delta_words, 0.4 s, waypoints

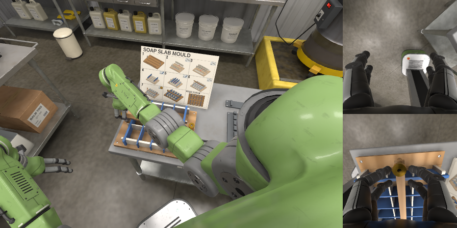R -225 682 472, 0 100 0, 25 0 97, 37, tips 18 -26 146, 18 27 147, -18 26 146, -18 -26 146. L -467 646 152, 0 100 0, 84 0 55, 126, tips 18 74 147, 18 -74 147, -18 -74 147, -18 74 147. Base. Head -33 55. Camera 773, 0 82 57, 100 0 0

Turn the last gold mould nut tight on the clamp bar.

R near 3 cw 8 close 14t500507500i500492500m500493500r500507500 L right 0 B500500500
